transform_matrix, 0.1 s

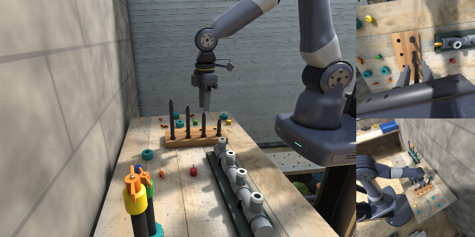R 477 -33 157, 1 1 -100, -16 99 1, 30. Base. Camera 628 636 401, -7 -92 -39, -99 10 -4
matrix: -0.986 -0.165 0.007 0.477 -0.165 0.986 0.007 -0.033 -0.008 0.006 -1.000 0.157; gripper: 0.030
base: 0.000 0.000 0.000

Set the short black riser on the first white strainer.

matrix: -0.986 -0.167 -0.001 0.478 -0.167 0.986 0.002 -0.038 0.000 0.002 -1.000 0.155
